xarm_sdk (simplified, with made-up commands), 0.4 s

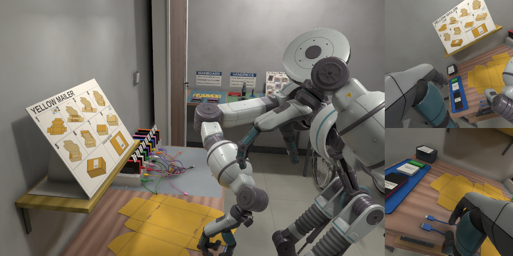R 556 330 38, 0 21 -98, 93 -36 -8, 6, tips 24 39 133, 26 77 136, 9 54 93. L 458 449 479, 0 0 -100, -100 0 0, 119, tips 21 14 152, 30 -130 154, 6 -130 154. Base. Camera 730 1137 825, -9 -93 -35, -100 9 2
right.set_servo_cartesian([556.2, 329.8, 38.5, -175.6, -11.1, 67.7])
right.set_gripper_position(44)
right.move_thumb(24.3, 39.3, 133.3)
right.move_index(26.2, 77.2, 135.5)
right.move_middle(8.8, 54.5, 93.2)
left.set_servo_cartesian([458.1, 449.1, 478.8, 180.0, 0.1, -89.7])
left.set_gripper_position(850)
left.move_thumb(21.4, 13.5, 151.9)
left.move_index(29.9, -129.6, 153.6)
left.move_middle(5.8, -130.1, 154.5)
base.move(0.0, 0.0, 0.0)

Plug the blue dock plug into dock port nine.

right.set_servo_cartesian([559.8, 345.6, 29.4, -178.7, -11.9, 70.8])
right.set_gripper_position(47)
right.move_thumb(24.3, 39.4, 132.8)
right.move_index(25.9, 77.6, 135.4)
right.move_middle(8.8, 54.7, 92.6)
left.set_servo_cartesian([457.9, 449.0, 478.9, 180.0, 0.1, -89.7])
base.move(0.1, 0.0, 0.0)
